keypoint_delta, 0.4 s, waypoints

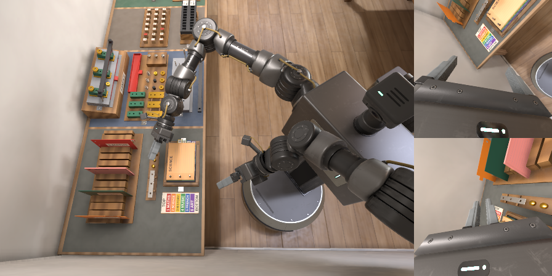R -243 886 294, -39 36 -85, -42 75 51, 15. L 60 779 176, -60 78 -15, 68 61 41, 110. Base. Camera 1063, -3 92 38, 100 3 0

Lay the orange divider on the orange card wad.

R491485363412512561415492582 L500500500 B500500500
